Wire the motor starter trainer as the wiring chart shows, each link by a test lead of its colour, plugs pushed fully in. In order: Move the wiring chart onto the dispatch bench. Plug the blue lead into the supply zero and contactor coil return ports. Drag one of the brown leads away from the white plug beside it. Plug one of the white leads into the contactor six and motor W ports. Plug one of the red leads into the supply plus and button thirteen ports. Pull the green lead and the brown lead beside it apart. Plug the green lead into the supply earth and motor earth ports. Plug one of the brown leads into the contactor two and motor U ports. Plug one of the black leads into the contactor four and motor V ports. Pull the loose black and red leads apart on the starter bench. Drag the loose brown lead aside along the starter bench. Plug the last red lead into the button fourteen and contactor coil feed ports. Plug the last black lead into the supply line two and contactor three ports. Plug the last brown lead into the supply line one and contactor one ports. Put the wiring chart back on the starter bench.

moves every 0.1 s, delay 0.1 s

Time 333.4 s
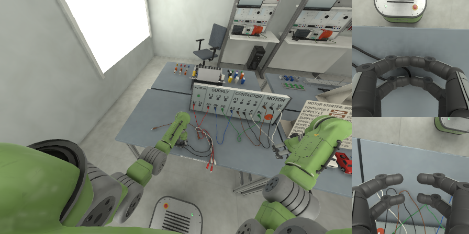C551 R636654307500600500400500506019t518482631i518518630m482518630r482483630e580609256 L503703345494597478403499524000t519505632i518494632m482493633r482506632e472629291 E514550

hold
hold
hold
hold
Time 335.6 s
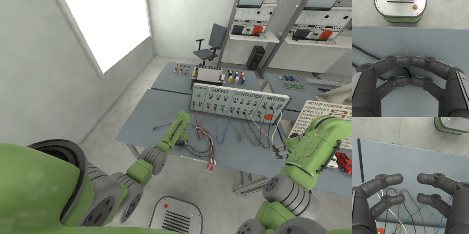C551 R636654307500600500400500506019t518482631i518518630m482518630r482483630e580609256 L503703345494597478403499524000t519505632i518494632m482493633r482506632e472629291 E514550

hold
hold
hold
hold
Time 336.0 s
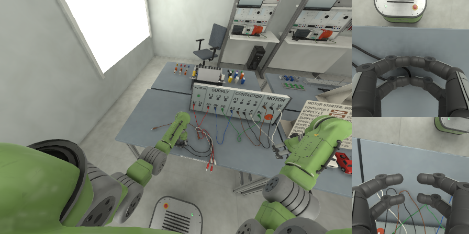C551 R636654307500600500400500506019t518482631i518518630m482518630r482483630e580609256 L503703345494597478403499524000t519505632i518494632m482493633r482506632e472629291 E514550

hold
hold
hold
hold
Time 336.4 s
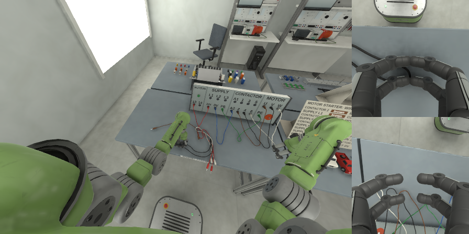C551 R636654307500600500400500506019t518482631i518518630m482518630r482483630e580609256 L503703345494597478403499524000t519505632i518494632m482493633r482506632e472629291 E514550

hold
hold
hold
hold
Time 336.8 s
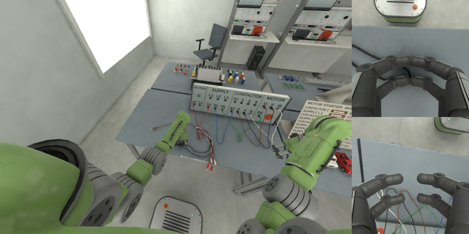C551 R636654307500600500400500506019t518482631i518518630m482518630r482483630e580609256 L503703345494597478403499524000t519505632i518494632m482493633r482506632e472629291 E514550

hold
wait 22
R477505508500488500500t500495500i500505500m500504500r500495500
R455511518500477500500t500490501i500510500m500510500r500489500
R444514522500473500500t500488500i500512500m500512500r500487500
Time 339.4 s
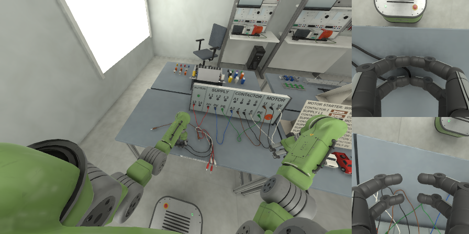C551 R630655309500600500400500495025t518479631i518520630m482520630r482480630e578609256 L503703345494597478403499524000t519505632i518494632m482493633r482506632e472629291 E514550

R444514522501473500500i500509500m500509500e474507498
R445515521501473500500
R446514521500473501500
R446514521500473501500
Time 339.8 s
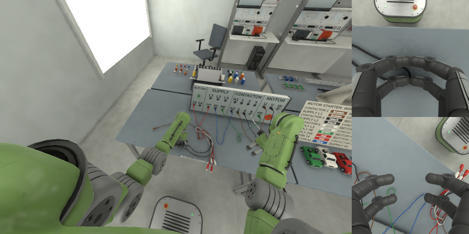C551 R608662319501600500410501457046t518469631i518531631m482530631r482469630e567614255 L504703345494597478403500524000t519505632i518494632m482493633r482506632e473629291 E514550

R446514522500473501500
R446515522501473500500
R446514521501473500500
R446514521501473501500
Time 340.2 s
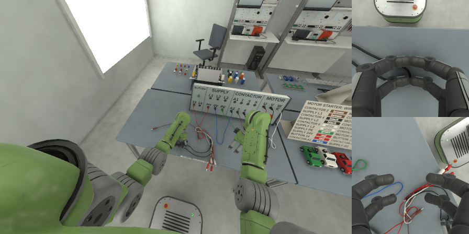C551 R585669329501600500433500425046t518469631i518531631m482531631r482469630e559617256 L503703345494597478403499524000t519505632i518494632m482493633r482506632e472629291 E514550

R446514521500473501500
R446514521500473501500
R450513520501475501500
R468508513501484501500
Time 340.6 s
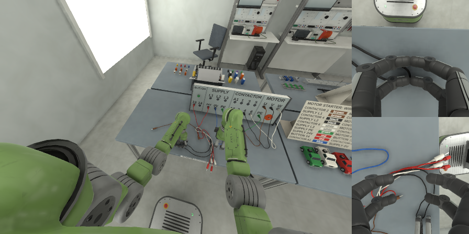C551 R563675338500600499467499406046t518469631i518531631m482531631r482469630e553618261 L504703345494597478403499524000t519505632i518494632m482493633r482506632e473629291 E514550

hold
hold
R501499498
R501499499501500500500
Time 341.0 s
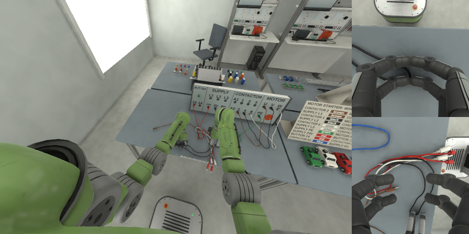C551 R557676340500600500476500403046t518469631i518531631m482531631r482469630e551619263 L504703345494597478403500524000t519505632i518494632m482493633r482506632e473629291 E514550

hold
hold
hold
hold
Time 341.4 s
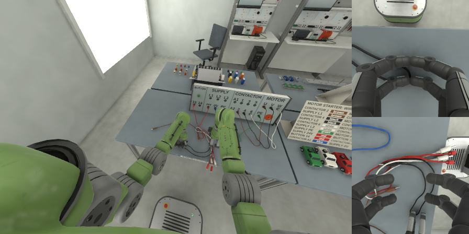C551 R557676340500600500477500403046t518469631i518531631m482531631r482469630e551619263 L504703345494597478403500524000t519505632i518494632m482493633r482506632e473629291 E514550

hold
hold
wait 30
R499503505502485500500t500501500i500497500m500497500r500503500e501497504
R500507513504470501500t500503500i500496500m500496500r500504500e501496507 Le501503502
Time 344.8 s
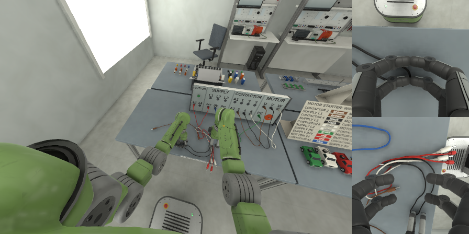C551 R557676340500600500476500403046t518469631i518531631m482531631r482469630e551619263 L504703345494597478403500524000t519505632i518494632m482493633r482506632e473629291 E514550

R500508516505463501500t500502500i500499500m500499500r500501500
R500508516506463500500t500505499i500496499m500496499r500504499
R500508516507462499500t500502500i500499500m500499500r500501500
R500509516507463499500t500502499i500495499m500495499r500505499
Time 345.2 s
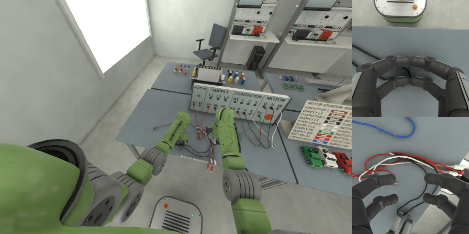C551 R557679347498600506524506403040t518472630i518528630m482528630r482472630e551618266 L503703345494597478403499524000t519505632i518494632m482493633r482506632e472630291 E514550

R500508516507463498500t500499500i500500501m500501500r500500501
R500508516507463497500
R500508516507463496500
R500508516508463496500i500501500r500499500
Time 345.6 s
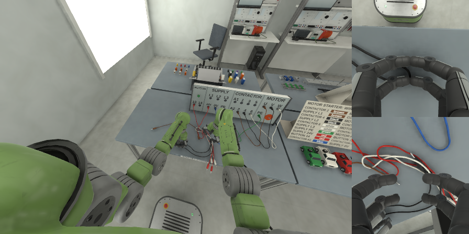C551 R557683354495599513571512430037t518473630i518526631m482526630r482474631e552618269 L504703345494597478403500524000t519505632i518494632m482493633r482506632e472630291 E514550

R500508516508463496500
R500509516508463495500
R500508516509464494500
R500508516509464494500
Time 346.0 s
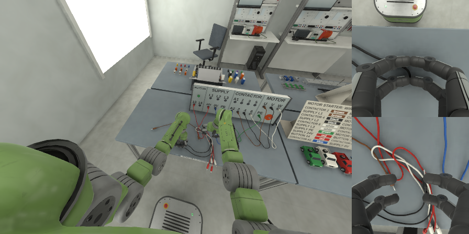C551 R557687362493598520597512478038t518473630i518527631m482527630r482473631e553618272 L504703345494597478403500524000t519505632i518494632m482493633r482506632e472630291 E514550

R500510514509464493500
R500513512508467493500
R500518508506479495500e502511506 Le501498502
R500521505
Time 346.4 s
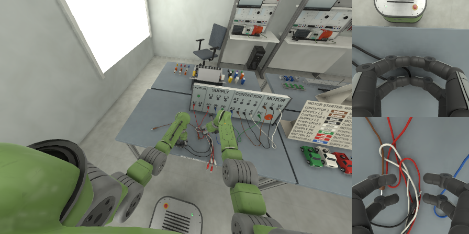C551 R557691368490596527596502529038t518473630i518527631m482527630r482473631e554619275 L504703345494597478403500524000t519505632i518494632m482493633r482506632e472630291 E514550

R500521501
R500517499 L499499499
R500514498
R500510498
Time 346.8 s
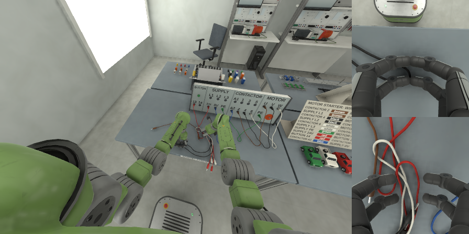C551 R558699370490595528593500536038t518473630i518527631m482527630r482473631e554623277 L503702345494597478403500524000t519505632i518494632m482493633r482506632e472629291 E514550

R499508499
R499508499500500500500
hold
Rm500500501
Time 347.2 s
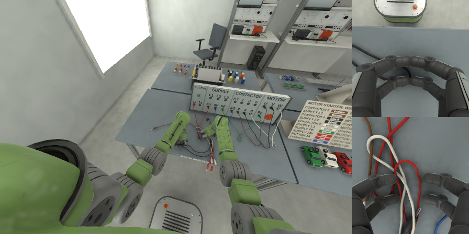C551 R557703370490595528593500536038t518473630i518527631m482527630r482473630e554628277 L503702345494597478403500524000t519505632i518494632m482493633r482506632e472629291 E514550

hold
hold
Rr500499502
R500503498t500503500i500498499m500499501r500501501
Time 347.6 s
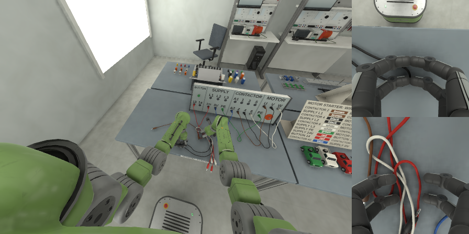C551 R558703370490595528593499536038t518473630i518527631m482527630r482473630e554628277 L503702345494597478403500524000t519505632i518494632m482493633r482506632e473629291 E514550

R500504497t500508500i500492500m500493501r500507501
R500505496t500512501i500488500m500489501r500511501
R499506496499500501500t500510500i500488500m500489501r500511501
Rt500507500i500493500m500489501r500511501
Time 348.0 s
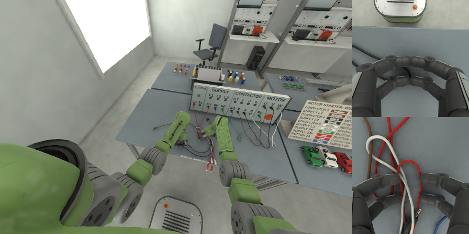C551 R558703370490595528593499536024t518480631i518520631m482521630r482479630e554628277 L503702346494597478403500524000t519505632i518494632m482493633r482506632e473629291 E514550

R500505497t500505500i500495500m500496501r500504501
R500505497500500500500t500504500i500496500m500496501r500504501
Rt500501500
Rt500499499i500497499m500499500r500501500
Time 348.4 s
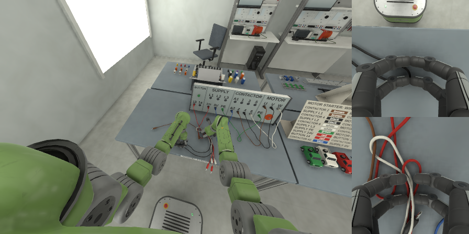C551 R558704370489596528593500536008t518488631i518512631m482512629r482488629e555629277 L504702346494597478403500524000t519505632i518494632m482493633r482506632e473629291 E514550

Rt500503497i500492496m500493498r500507498
Rt500507495i500487492m500488494r500512494
Rt500508496i500488493m500487494r500513494
Ri500492496r500511495
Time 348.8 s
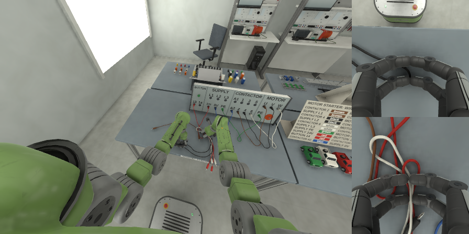C551 R558704370490596528593500536000t518491628i518504627m482509628r482491628e554629277 L503702346494597478403500524000t519505632i518494632m482493633r482506632e473629291 E514550

Ri500493497m500489495
Rt500506497i500491495m500487494r500513494
L499499500
Rm500486494 L493492503
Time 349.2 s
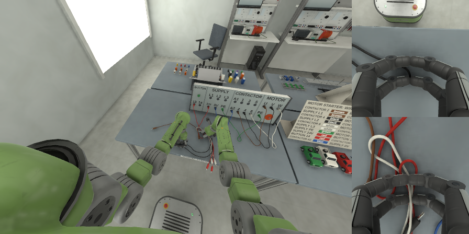C551 R558704370490596528593500536000t518492628i518504628m482509628r482491628e554629277 L503702346494597478403500524000t519505632i518494632m482493633r482506632e473629291 E514550

Rt500506497i500490494m500486493r500513493 L486485506
Rr500514493 L482481508
Rt500507497 L480480509
R500500499500500500500 L500500499
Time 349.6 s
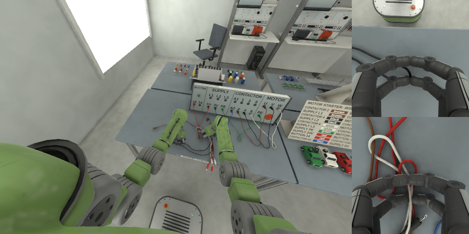C551 R558704370490596528593500536000t518493628i518504628m482509629r482491629e554629277 L499697348494597478403500524000t519505632i518494632m482493633r482506632e470628292 E514550

Rm500486493 L508508496
R500500500t500507496i500489493m500485492r500514492
R500500499
Rr500515492
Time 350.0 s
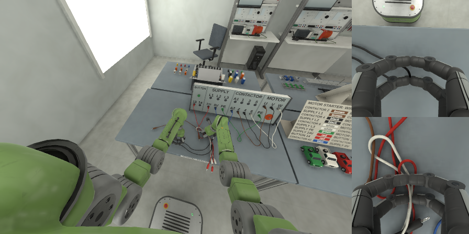C551 R558703370490596527593500536000t518493629i518504628m482508630r482491630e554629277 L499697348494597478403500524000t519505632i518494632m482493633r482506632e470628292 E514550

hold
L498498499
R499502498 L486489504
R498503497 L471479510
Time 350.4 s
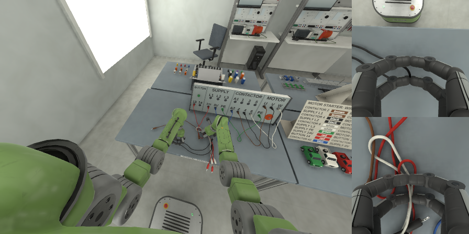C551 R558703370490596528593500536000t518493629i518504628m482508630r482492630e554629277 L498697348494597478403500524000t519505632i518494632m482493633r482506632e470628291 E514550

L467480511
L471489508500500500500
L474496507
Re499507498 L475498507
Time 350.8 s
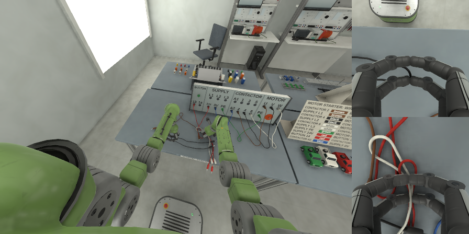C551 R558703370490595528593499536000t518493629i518504628m482509630r482492630e554629277 L487691352495597478403500524000t519505632i518494632m482493633r482506632e466626292 E514550

L476499507
L475499507
L474499507
L474499506
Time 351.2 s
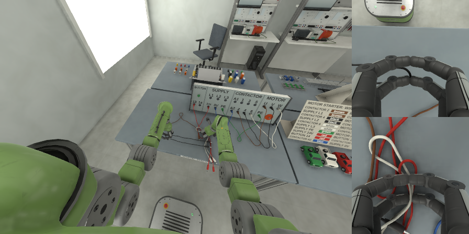C551 R558703370490596528593500536000t518493629i518504628m482509630r482492630e554630277 L476690355495597478403500524000t519505632i518494632m482493633r482506632e462626294 E514550

L475499506
L475499506
L475498507
L475498507
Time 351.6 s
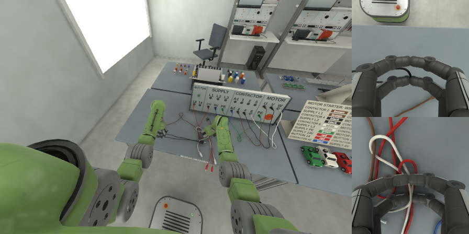C551 R558703370490596528593499536000t518493629i518504628m482509630r482492630e554630277 L466690358495597478403500524000t519505632i518494632m482493633r482506632e458626295 E514550

L475499507
L475499506
L475498507
L476499506
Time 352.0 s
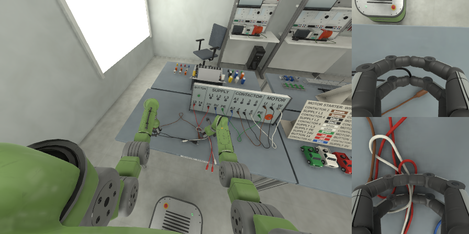C551 R558703370490596528593499536000t518493629i518504628m482509630r482492630e554630277 L455690361495597478403500524000t519505632i518494632m482493633r482506632e455625298 E514550

L476499506
L475499506
L475498507
L476499506
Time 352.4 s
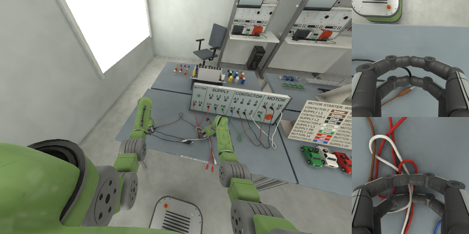C551 R558703370490596528593499536000t518493629i518504628m482509630r482492630e554630277 L445690364495597478403500524000t519505632i518494632m482493633r482506632e451624301 E514550

L484499504
hold
hold
hold
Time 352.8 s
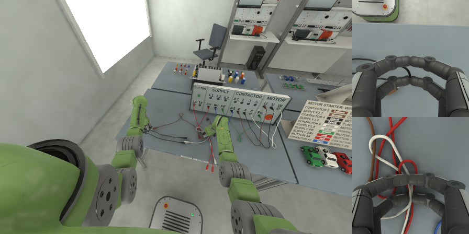C551 R558703370490596528593499536000t518493629i518504628m482509630r482492630e555630277 L438690366495597478403500524000t519505632i518494632m482493633r482506632e448623303 E514550

hold
hold
L502499499
hold
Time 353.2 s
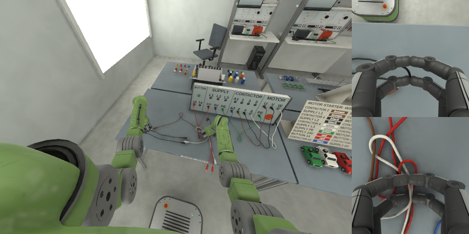C551 R558703370490596528593499536000t518493629i518504628m482509630r482492630e554630277 L438689366494597478403500524000t519505632i518494632m482493633r482506632e448623303 E514550

hold
hold
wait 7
R500499498500502500500e500499501 L482503502e492503505
R501495499499506500500 L463507504
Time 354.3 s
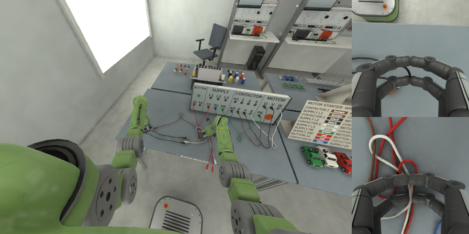C551 R558703370490596528593499536000t518493629i518504628m482509630r482492630e554630277 L438689366494597478403500524000t519505632i518494632m482493633r482506632e448623303 E514550

R502494500495518499500m500485491r500515491 L453508505
R503494502493527499500 L454508505500500500500
R502496501495521499500 L458510504
L463511502
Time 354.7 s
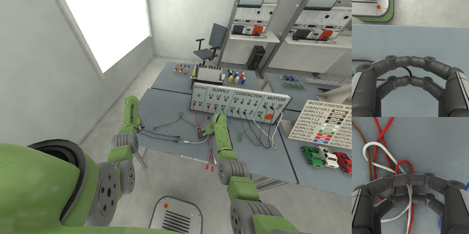C551 R559701370496597523599500514000t518493629i518504628m482509631r482492631e553628279 L421693368495597477403501524000t519505632i518494632m482493633r482506632e440622307 E514550

R501499498 L468511500
L471512499
L471513499
L472512499500500501500
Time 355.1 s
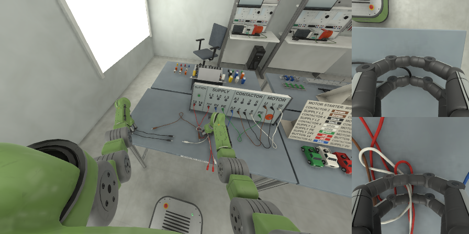C551 R559701370499598522600500507000t518493629i518504628m482509631r482492631e553627280 L407698369495597477403501524000t519505632i518494632m482493633r482506632e433619312 E514550

L483507500
Re500503502 L494502500e497493506
Le500498501
hold
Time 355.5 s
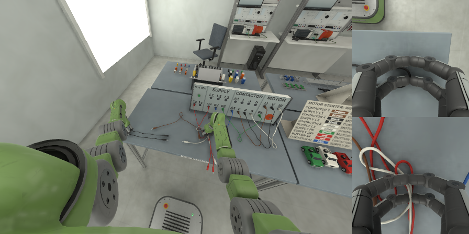C551 R559701370499598522600500507000t518493629i518504628m482509631r482492631e553627279 L399702370495597476403501524000t519505632i518494632m482493633r482506632e429615316 E514550

hold
hold
hold
L501498497
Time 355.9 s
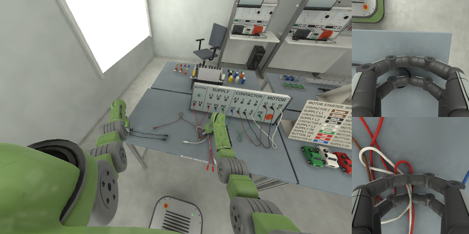C551 R559701370499598522600500507000t518493629i518504628m482509631r482492631e553628280 L399702370494597477403500524000t519505632i518494632m482493633r482506632e428615316 E514550

R501500498
hold
hold
R501499499
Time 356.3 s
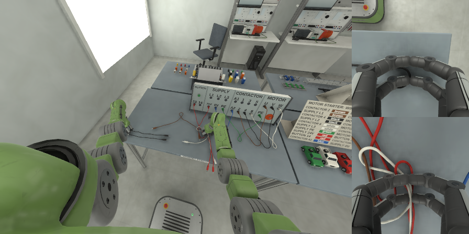C551 R559701370499598522600500507000t518493629i518504628m482509631r482492631e553628279 L399702369494597477403500524000t519505632i518494632m482493633r482506632e429615315 E514550

hold
hold
Lt500496495i500509492m500510491r500491492
Lt500511500i500491498m500492497r500509498
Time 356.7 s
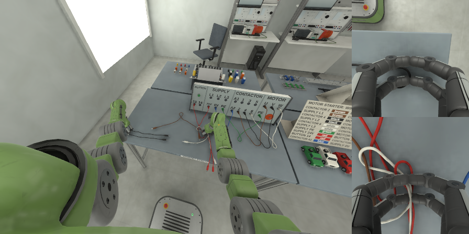C551 R559701370499598522600500507000t518493629i518504628m482509631r482492631e553628279 L399702369494597477403500524000t519505632i518494632m482493633r482506632e428615315 E514550

Lt500521500i500477499m500478498r500522499
Lt500522502i500475501m500475500r500525501
Lt500516501m500483501r500517501
Li500492500m500493500
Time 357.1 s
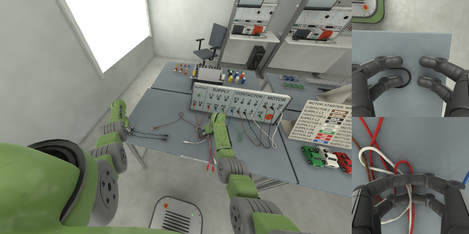C551 R559701370499598522600500507000t518493629i518504628m482509631r482492631e553628279 L399702370494597477403500524031t519524632i518477631m482476631r482524631e428615315 E514550

hold
hold
Lt500500499
L501497498
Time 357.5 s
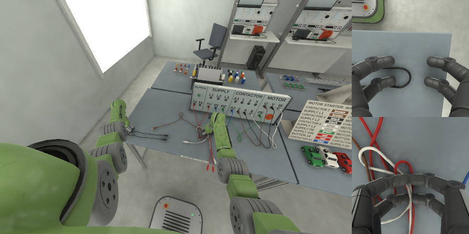C551 R559701370499598522600500507000t518493629i518504628m482509631r482492631e553628279 L399702369494597477403500524047t519532632i518469631m482469631r482531631e429615315 E514550

L501489498t500499499
L501479498
L503473497
L506471496500498500500e505503493
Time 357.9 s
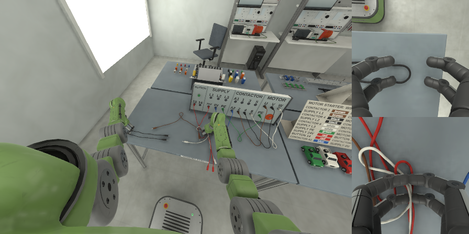C551 R559701370499598522600500507000t518493629i518504628m482509631r482492631e553628279 L399696370494597477403500524046t519531631i518469631m482469631r482531631e429616313 E514550

L514472494502487502500e509508488
Re500500503 L522474491504473505500e513509483
Re500503502 L529477490505464506500e515505481
Re500504501 L532479489506462505500e516502481
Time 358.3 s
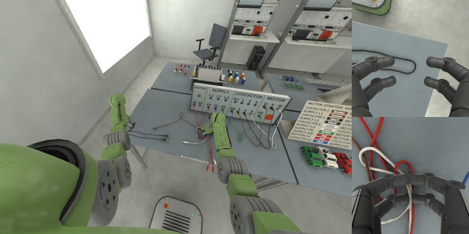C551 R559702370499598522600500507000t518493629i518504628m482509631r482492631e553628280 L406686368495598481400494499046t519531631i518469631m482469631r482531631e433620307 E514550

L533480489506462504500
L533481488505461504500
L533481489505461503500
L533480490505461503500
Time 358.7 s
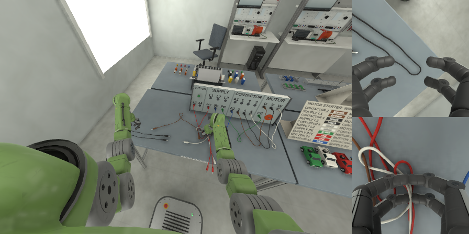C551 R559703370499598522600500507000t518493629i518504628m482508631r482492631e553630280 L419678364496599488416490446046t519531631i518469631m482469631r482531631e440622298 E514550

L533481490504461502500
L533481489504461501500
L533481489504461500500
L534480489504461500500
